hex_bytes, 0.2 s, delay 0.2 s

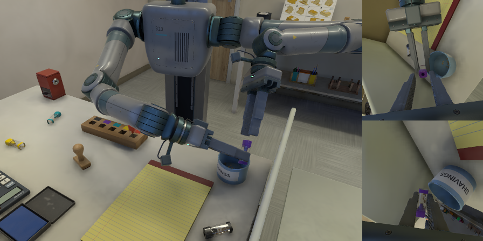R 167 436 498, 92 40 -5, -21 58 79, 21. L 190 385 540, -23 75 -62, -21 58 79, 34. Base. Camera 531, 0 54 84, 100 -1 0

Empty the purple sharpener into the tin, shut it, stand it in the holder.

7FB8037F4800800800FFF8058087F6800800800BB2800800800
